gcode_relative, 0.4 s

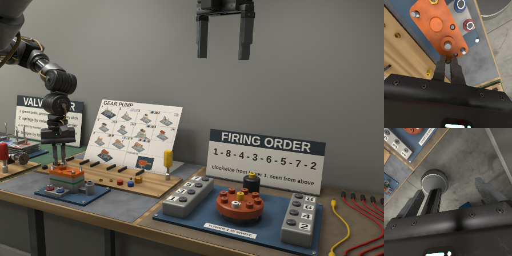R 499 -389 486, 0 0 -100, 0 -100 0, 110. L 381 308 89, 0 0 -100, -96 28 0, 12. Camera 36 -891 484, 60 77 -22, 79 -61 3

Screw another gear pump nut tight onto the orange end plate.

T2 G91 G1 X0.0 Y0.0 Z0.0 A0.0 B0.0 C-43.9 S8.1
